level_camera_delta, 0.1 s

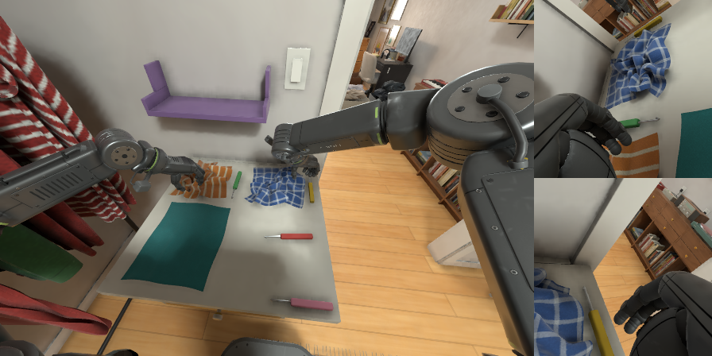R 119 396 444, -3 99 10, 82 -3 57, 34, tips 12 16 104, 18 63 105, 3 63 105, -10 63 102, -23 65 92. L -220 385 374, -5 99 13, -83 3 -56, 35, tips 13 -16 104, 18 -64 105, 3 -63 105, -10 -64 102, -23 -66 92. Base. Head 6 43. Camera 1336, 1 69 73, 100 -2 0

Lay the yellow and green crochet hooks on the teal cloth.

R514513503502518501501t500500500i500500500m500500500r500500500l500500500 L526514516502518502500t500500500i500500500m500500500r500500500l500500500 B500500500 E500500
